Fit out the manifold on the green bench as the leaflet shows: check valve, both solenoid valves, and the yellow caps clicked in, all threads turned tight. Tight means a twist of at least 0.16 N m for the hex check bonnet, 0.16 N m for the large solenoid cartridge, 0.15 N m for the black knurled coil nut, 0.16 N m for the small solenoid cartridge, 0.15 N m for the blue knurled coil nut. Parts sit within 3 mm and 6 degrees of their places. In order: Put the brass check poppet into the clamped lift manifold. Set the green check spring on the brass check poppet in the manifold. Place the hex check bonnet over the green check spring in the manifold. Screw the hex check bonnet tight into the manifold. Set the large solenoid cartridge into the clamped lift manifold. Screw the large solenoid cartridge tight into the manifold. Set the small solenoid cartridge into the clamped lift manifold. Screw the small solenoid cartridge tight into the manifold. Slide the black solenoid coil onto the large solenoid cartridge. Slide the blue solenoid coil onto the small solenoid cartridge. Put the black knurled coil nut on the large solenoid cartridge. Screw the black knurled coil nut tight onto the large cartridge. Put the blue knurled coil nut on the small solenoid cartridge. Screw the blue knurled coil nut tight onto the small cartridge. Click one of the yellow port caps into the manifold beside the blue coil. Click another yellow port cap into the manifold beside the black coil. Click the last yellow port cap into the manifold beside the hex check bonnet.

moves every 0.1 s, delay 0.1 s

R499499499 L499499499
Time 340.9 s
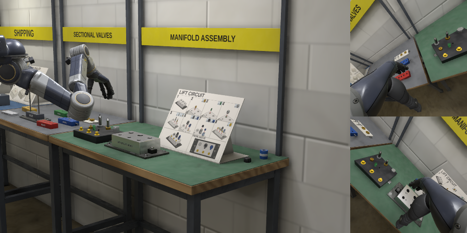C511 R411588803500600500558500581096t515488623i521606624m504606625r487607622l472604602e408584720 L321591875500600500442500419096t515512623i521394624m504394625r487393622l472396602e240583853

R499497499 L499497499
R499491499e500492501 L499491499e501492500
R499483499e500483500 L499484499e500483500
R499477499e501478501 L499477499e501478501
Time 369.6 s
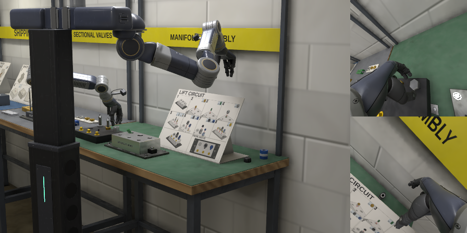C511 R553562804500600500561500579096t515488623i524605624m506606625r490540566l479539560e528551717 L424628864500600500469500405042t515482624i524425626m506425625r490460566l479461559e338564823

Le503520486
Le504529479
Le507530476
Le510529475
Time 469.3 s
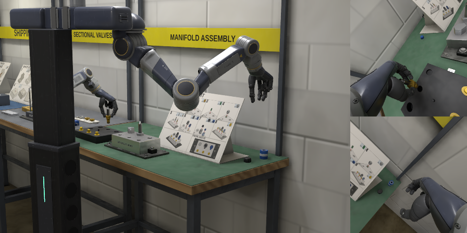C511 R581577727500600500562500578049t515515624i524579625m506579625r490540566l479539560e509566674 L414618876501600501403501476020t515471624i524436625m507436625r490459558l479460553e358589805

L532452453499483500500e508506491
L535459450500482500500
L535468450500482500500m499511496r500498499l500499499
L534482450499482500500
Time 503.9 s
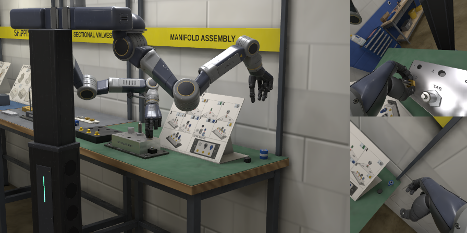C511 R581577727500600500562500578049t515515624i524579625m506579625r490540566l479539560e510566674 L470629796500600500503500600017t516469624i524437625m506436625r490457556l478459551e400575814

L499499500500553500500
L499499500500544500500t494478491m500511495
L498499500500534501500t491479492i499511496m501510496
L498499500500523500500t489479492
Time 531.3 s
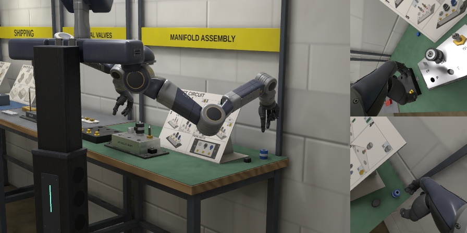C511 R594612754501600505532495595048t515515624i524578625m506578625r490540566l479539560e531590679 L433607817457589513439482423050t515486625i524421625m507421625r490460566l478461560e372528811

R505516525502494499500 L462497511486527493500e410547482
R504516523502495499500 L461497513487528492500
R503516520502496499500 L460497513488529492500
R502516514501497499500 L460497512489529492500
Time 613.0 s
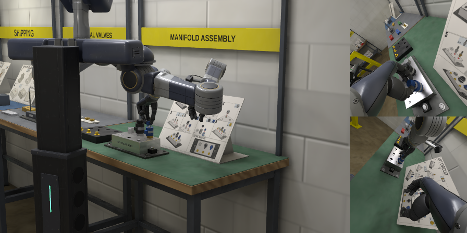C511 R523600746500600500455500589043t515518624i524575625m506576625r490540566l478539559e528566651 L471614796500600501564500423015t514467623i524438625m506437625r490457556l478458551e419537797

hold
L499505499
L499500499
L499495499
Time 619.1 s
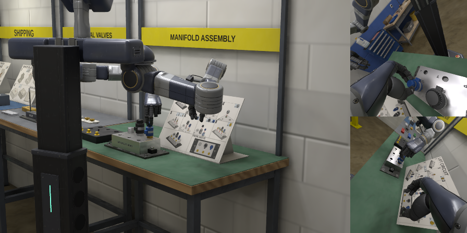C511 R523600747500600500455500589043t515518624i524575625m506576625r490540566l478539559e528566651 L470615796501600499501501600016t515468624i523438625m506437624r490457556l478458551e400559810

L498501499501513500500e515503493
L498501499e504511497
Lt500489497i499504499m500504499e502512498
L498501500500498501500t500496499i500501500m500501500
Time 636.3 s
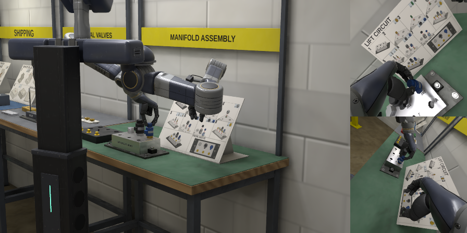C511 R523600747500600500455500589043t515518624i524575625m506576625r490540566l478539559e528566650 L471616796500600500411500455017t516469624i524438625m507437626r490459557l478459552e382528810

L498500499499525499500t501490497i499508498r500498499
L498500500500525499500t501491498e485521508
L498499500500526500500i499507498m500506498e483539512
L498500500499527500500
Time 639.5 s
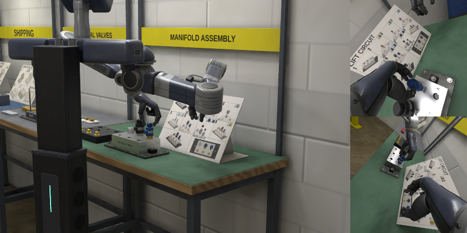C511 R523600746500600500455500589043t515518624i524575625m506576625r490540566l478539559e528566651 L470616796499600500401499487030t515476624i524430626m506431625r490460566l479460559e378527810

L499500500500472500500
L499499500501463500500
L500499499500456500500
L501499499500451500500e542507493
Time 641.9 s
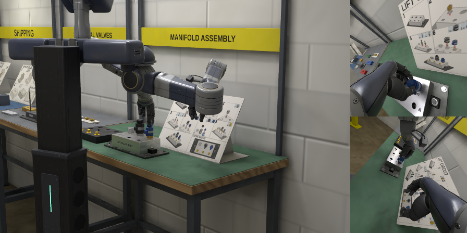C511 R523600747500600500455500589043t515518624i524575625m506576625r490540566l478539559e528566651 L471616796500600500485500401016t516469624i524438625m506437625r491460558l479460553e407534804

L498499499500553500500r499499498l500499498e453490513
L498499499500550499500
L498499499499546499500e460496507
L498499499499540499500t500487496m500508497r500498499e474489500
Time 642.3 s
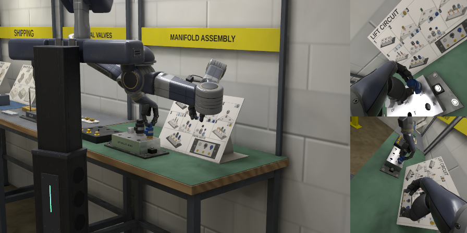C511 R523600747500600500455500589043t515518624i524575625m506576625r490540566l478539559e528566651 L471616796499600500420499440016t516468624i524438625m506437625r490459556l478459551e387530810

L498499499500532499500
L498499499500526499500e490495499
L498499500499524499500
L498499500499525500500e483529511
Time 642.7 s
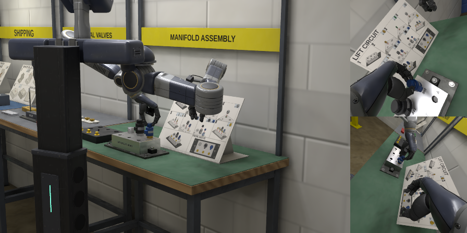C511 R523600747500600500455500589043t515518624i524575625m506576625r490540566l478539559e528566650 L470616796499600500401500483016t515468624i524438625m507436625r490457556l478459551e379526809

L498499500499526500500
L498499500500528499500
L498499500500529499500
L498499500500533500500
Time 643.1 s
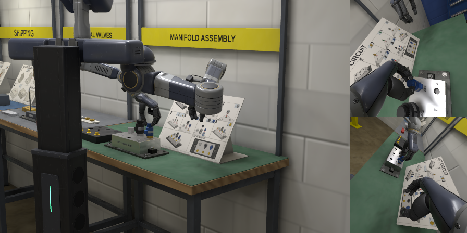C511 R523600747500600500455500589043t515518624i524575625m506576625r490540566l478539559e528566650 L470616796500600500403500523016t515468624i524438625m507436625r490457556l478459551e372541814

L499499500500539500500e514536502
L499500500500544499500
L498500500501549499500e537520496
L498500500501553500500
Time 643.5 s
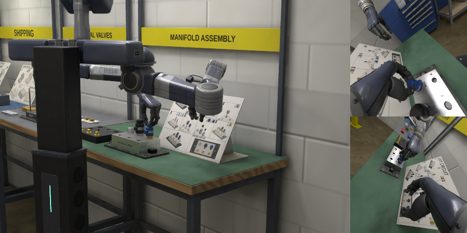C511 R523600747500600500455500589043t515518624i524575625m506576625r490540566l478539559e528566651 L470616796500600499433501574016t515469624i524438625m507437625r490457556l478459551e377557815

L499500500501555500500e557502487
L498500500500552500500t502487496m499508497
L498499500500543500500
L498499499501531500500t501491497i499505498m500505498e534495486
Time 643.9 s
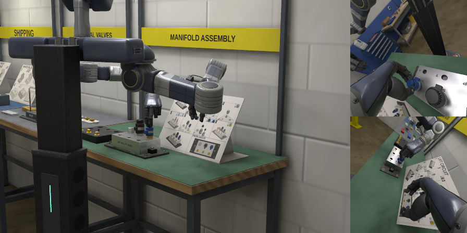C511 R523600747500600500455500589043t515518624i524575625m506576625r490540566l478539559e528565650 L471616796501600499504501600016t516469624i524438625m506437625r490457556l478459551e399560810

L498499499501515500500t499497500i500501500m500501500
L498499500501500500500t499500500i500499500m501498500
L497499500501486501500t499501500i500497500m500497500
L497500500501474501500t499503500i500496500m500496500e475501511
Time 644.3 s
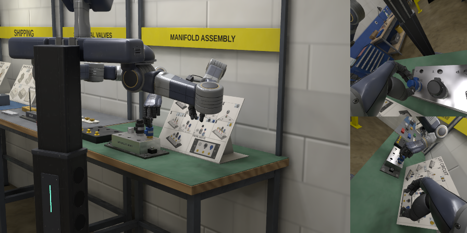C511 R523600747500600500455500589043t515518624i524575625m506576625r490540566l478539559e528565650 L471616796500600499519501598019t516471624i524437625m506436625r490457556l478459551e406559807

L498500500501461500500t500503500i500496500m500496500
L498499500500451500500i500497500e450500516
L498498499500447499500t500502500i500497500m500498500r500502504l500500503
L498499499500447499500l500501503e449493508
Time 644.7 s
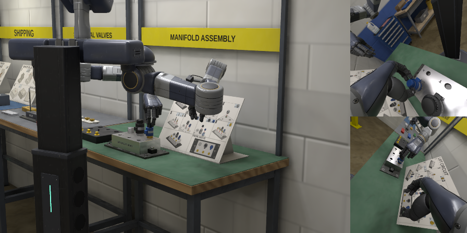C511 R523600747500600500455500589043t515518624i524575625m506576625r490540566l478539559e528566650 L470616796499600500459500591026t516474624i524433625m507432625r490457556l478459551e390559813

L499499499500450499500t500502500r500502507l501502506e460482505
L499499498500453499500l500501503e472465501
L499500498500460499500r500500504
L499499499500467499500r500500502l500500502e498458495
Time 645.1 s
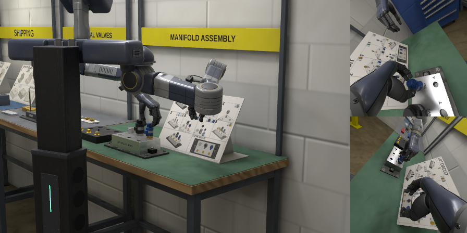C511 R523600747500600500455500589043t515518624i524575625m506576625r490540566l478539559e528566650 L470616796500600500408500540029t515475624i524431625m506431625r490459563l478460556e373551815

L499500499500471500500r500500502
L499499499500473500500r500500502
L498499499499474500500l500500502e517462487
L498499498499475500500e512480492
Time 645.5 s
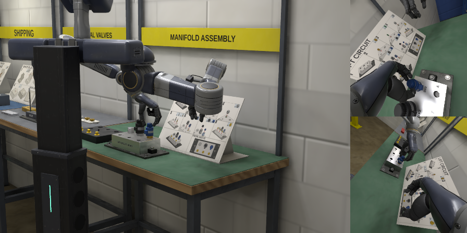C511 R523600747500600500455500589043t515518624i524575625m506576625r490540566l478539559e528566651 L470616796499600500400499498029t515476624i524431625m506431625r490459565l478460558e375531811

L499499498500476500500e507500500
L499499500500476499500l501501501
L499500500500470500500
L499500500500461500500e526506498
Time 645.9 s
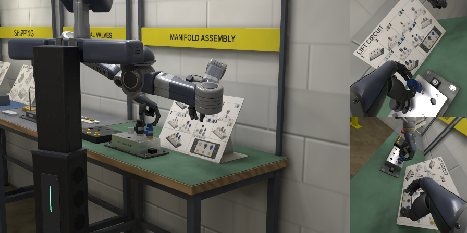C511 R523600747500600500455500589043t515518624i524575625m506576625r490540566l478539559e528566651 L470616796500600499408500462029t515476624i524431625m506431625r490459566l479461560e379527810

L501499499500455500500
L501499499500451500500e544506491
L500500499500447501500
L499500500500446501500e549511484
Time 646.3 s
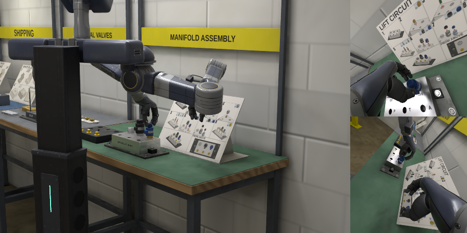C511 R523600746500600500455500589043t515518624i524575625m506576625r490540566l478539559e528566651 L471616796501600499453499412029t515476624i524431625m506431625r490459566l479461560e393530808

L498500500500446501500
L498500500500447501500e540516482
L498500498500449501500t500496500i500505500m500505500
L498500498500457501500
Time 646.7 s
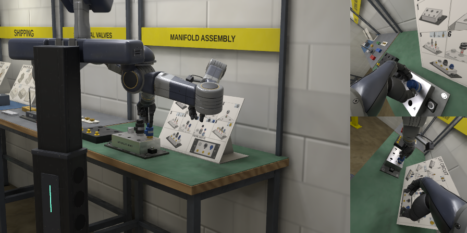C511 R523600747500600500455500589043t515518624i524575625m506576625r490540566l478539559e528566651 L471616796501600500531499405029t515476624i524431625m506431625r490459566l479461560e412536802

L498500499499468501500t500496500i500505500m500505500e517511490
L498500500499484501500t499496500i500504500m500504500
L498499499500496500500t499496500m500501500
Li499501500m500502499l500500499
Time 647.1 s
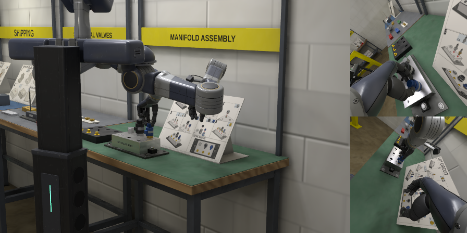C511 R523600747500600500455500589043t515518624i524575625m506576625r490540566l478539559e528566651 L471616796500600499564500423019t515471624i524437625m506436626r490459566l479461560e419540798

L498500499500500500500t501492498i499503499m500505498r500500498l500500498
L498500499500503500500r500500497l501500497
L498500499500514500500t500491498i499505499m499507498
L498499499500527500500t500492498r500500497l501499497
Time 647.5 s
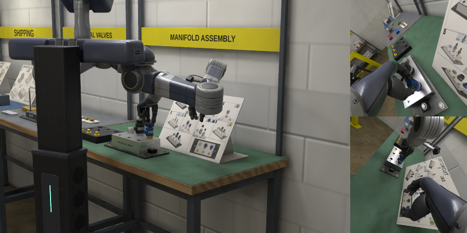C511 R523600747500600500455500589043t515518624i524575625m506576625r490540566l478539559e528566651 L471616796500600500561500421017t516469624i524437625m507436625r490459564l479461558e419540798

L498499499500540500500r500500497e480487511
L498500499500550499500l500500498e471482514
L498500499500554499500t498492497m500505498r500500497l500500498
L498499499500554500500l500500498e459485516
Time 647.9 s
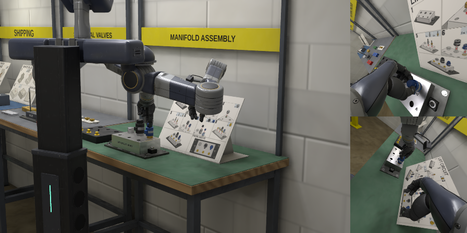C511 R523600747500600500455500589043t515518624i524575625m506576625r490540566l478539559e528566651 L471616796500600500502500400017t517469624i523438626m506437625r490460561l479461555e410535802

L498500499500554500500
L497500499500553499500r500499498l500499498e452492513
L497499499500549499500t498490497i500506498m500506498
L497499499500546500500t498489497r499499498e464494505
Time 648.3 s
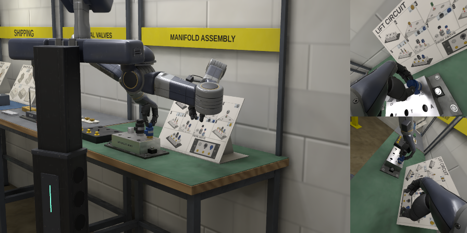C511 R523600747500600500455500589043t515518624i524575625m506576625r490540566l478539559e528566651 L471616796500600500430500429017t516469624i523438626m506437625r490459558l479460552e391530809

L497500499499539500500l500499499e476488500
L497500499499530499500m500508497r499499499
L497499500499526499500l500499499e489496499
L498499500500525499500r500498499
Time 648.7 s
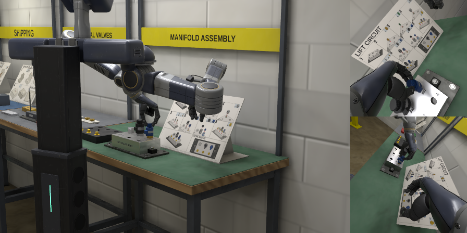C511 R523600747500600500455500589043t515518624i524575625m506576625r490540566l478539559e528566650 L471616795499600500403499476016t515468624i524438625m506436626r490458557l478459551e380526809

L498499501500525499500e481533512
L498500501499527500500
L498499501499528500500t500494499i499503499m500506498
L498499501500529499500t500493499i499504499
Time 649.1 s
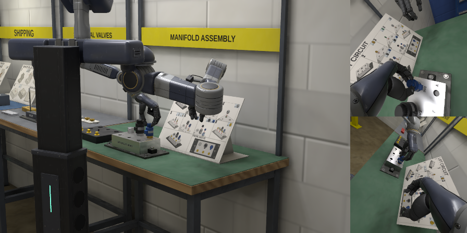C511 R523600747500600500455500589043t515518624i524575625m506576625r490540566l478539559e528566651 L470616796499600499401499515016t515469624i524439625m506436626r490457556l478458551e373537813

L498500500501534499500t500492498m500507498e503541504
L498500500501540500500t499491497i499505498
L498500500500545500500t499493498m500506498e529526499
L498500501500550500500t499495499i499504499m500505498
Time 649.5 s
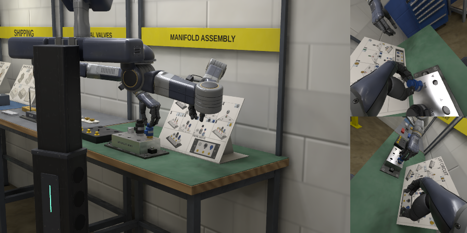C511 R523600746500600500455500589043t515518624i524575625m506576625r490540566l478539559e528565650 L470616796500600500423500564016t515469624i524438625m506437626r490457556l478458551e374555815

L499499501501554500500t499493498m500506497l500500501e550510491
L499500501501554500500t500491498i499505499e557500486
L499500500500550500500
L499500500500541500500t499492498l501500500
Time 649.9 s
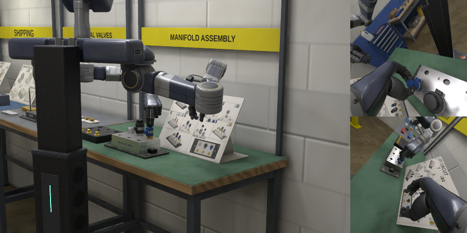C511 R523600747500600500455500589043t515518624i524575625m506576625r490540566l478539559e528565651 L470616796500600499490501600017t515469624i524438625m507437625r490457556l478458551e394560812

L499499500501529500500t499495499i500502499m500504499e531494486
L498499500501512500500t500499500i500500499m500501500l500500499
L498499500501496500500t500501500i500498500m500498500l499500500
L498500500501483500500t500502500i500497501m500497500
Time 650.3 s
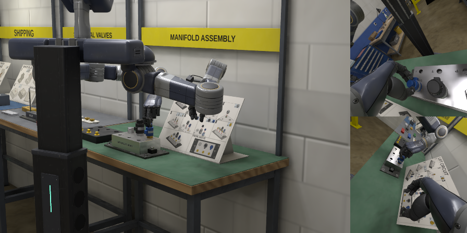C511 R523600747500600500455500589043t515518624i524575625m506576625r490540566l478539559e528566651 L471616796500600499523501597018t515470625i524438625m507436626r490457556l478458551e407558807

L498500499501472500500t500503500i500496501m500496500e475502512
L498500500500462500500t500505500i500494500m500496500r500501501l501500501
L498499500500454500500t500504500r500500503l501501503e453502514
L498499499500451500500t500502500r500501505l501502505
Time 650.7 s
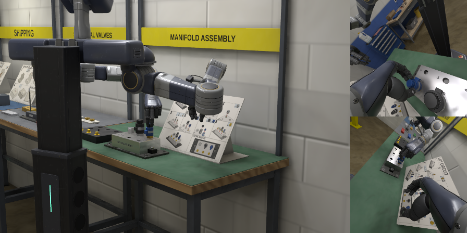C511 R523600747500600500455500589043t515518624i524575625m506576625r490540566l478539559e528566651 L471616796500600500476500597027t515474625i524433626m507432626r490457556l477458552e395560811

L498499499500451500500r500504505l501501503e456490508
L498499499500451500500r500502505l501502504
L499499499500454499500r500501504l501501504e469475502
L499498498500460499500r500499503l501501503e482462499
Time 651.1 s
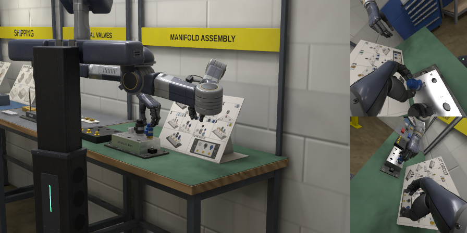C511 R523600747500600500455500589043t515518624i524575625m506576625r490540566l478539559e528566651 L470616796499600500417499556030t515476625i524431625m507431626r490460563l478461557e376556815

L499499498500466499500r500500502e497452495
L499501499500469500500l500500501
L499499499500472500500r500500501
L499499499500475500500r500500501
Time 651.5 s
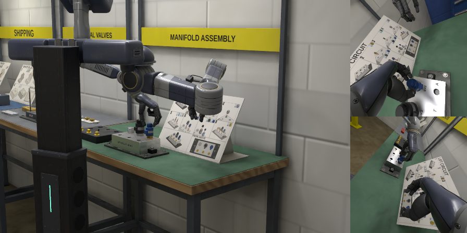C511 R523600747500600500455500589043t515518624i524575625m506576625r490540566l478539559e528566651 L470616796499600500400499508030t515476625i524431625m507431626r490460565l479461559e374536813

L499499498500477500500e516475490
L498500498500476500500e508499499
L498500499499470500500e503522508
L499499500500465499500e507531510
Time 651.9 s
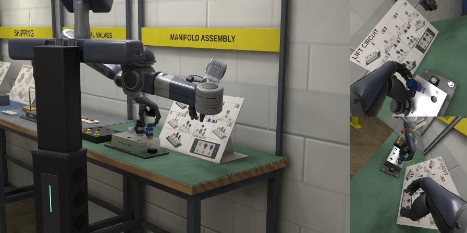C511 R523600746500600500455500589043t515518624i524575625m506576625r490540566l478539559e528566651 L470616795499600500404499472030t515476625i524431625m507431626r490460566l478461560e379525809

L500499501501460499500
L501499500500455500500e538511496
L501499499500455500500t500494500i500505500m500506500
L500499499501461501500e538505491
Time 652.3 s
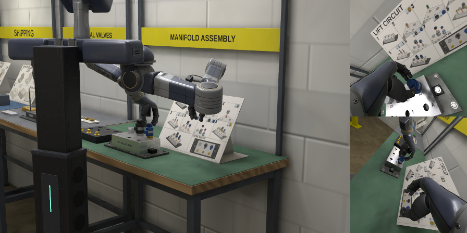C511 R523600747500600500455500589043t515518624i524575625m506576625r490540566l478539559e528566651 L471616796501600499438500422030t515475625i524431625m507431626r490460566l478461560e388534811

L498500499500473501500i500505500m500506500
L497500499500488501500t500498499i500501499m500502499
L497500500500497500500t501493498i499503499m499504498r500500498l501500499
Lt501490497i499504499m499506497r500500497l501500497
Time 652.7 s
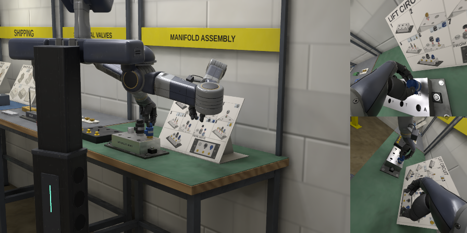C511 R523600747500600500455500589043t515518624i524575625m506576625r490540566l478539559e528566651 L471616796500600500466500406020t515470624i524436625m507435626r490460566l478461560e398536808

Lt500493498i499503499m500505498
L499499499500506501500t500491498i500504499m500505498r500500497l501500497
L498499499500517500500r500500497l501499497e485496504
L498499500500529499500t500492498i500503499
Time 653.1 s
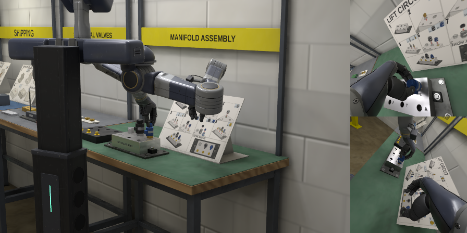C511 R523600746500600500455500589043t515518624i524575625m506576625r490540566l478539559e528566651 L471616795500600500460499408018t516469624i523437625m506436625r490460562l479461556e398536809

L498500500500540500500r500500497l500500498e464495508
L498499500500543500500t499493498l500500498
L498499499500542499500r500499497l500500498e467493503
L498500499499539499500t499491497i499504499l500499498e477487499
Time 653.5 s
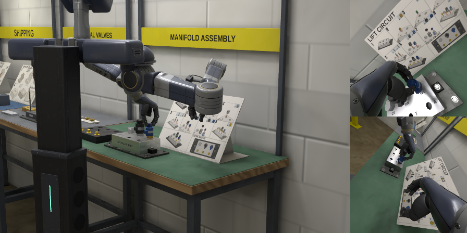C511 R523600747500600500455500589043t515518624i524575625m506576625r490540566l478539559e528566651 L470616796499600500416499445018t516469624i524436625m506436625r490460559l479460553e384534812

L498499499500533499500m500506498r500499498
L498499500500529499500t499491497i499505499r500499498l500499499
L499499500500527499500t499490497l500499499e486519506
L499499500500528499500t499494498i500503499m500505498r499499499e481546511
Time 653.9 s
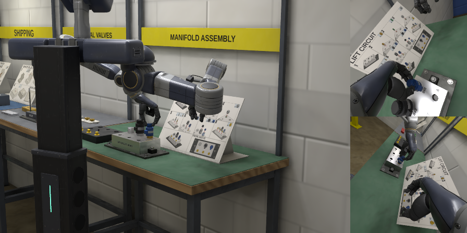C511 R523600746500600500455500589043t515518624i524575625m506576625r490540566l478539559e528566651 L470616796500600500400500491017t516469624i523437625m506436625r490459557l479459552e376531812

L499499500500530499500r499499499e484563510
Re501502502 L499499500500531500500t499493498l500499500e493567505
L498499500500536500500m500503499r500499500
L498500500500542500500t497491498i499504499m500504499
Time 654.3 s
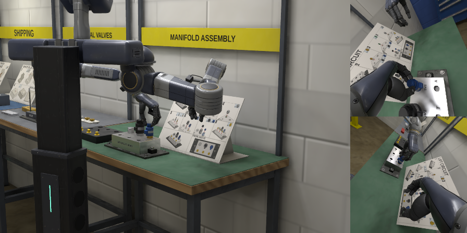C511 R523600747500600500455500589043t515518624i524575625m506576625r490540566l478539559e528566651 L470616796500600499406500535018t517469624i524436625m506437625r490458556l478458551e370554815

L498500498501546500500t498491498i499507499
L498499498501548499500i499508498
L498499498500543500500t498483495i499512497m500507497e541502494
L497500498500535500500t498475490i498515495m500511495
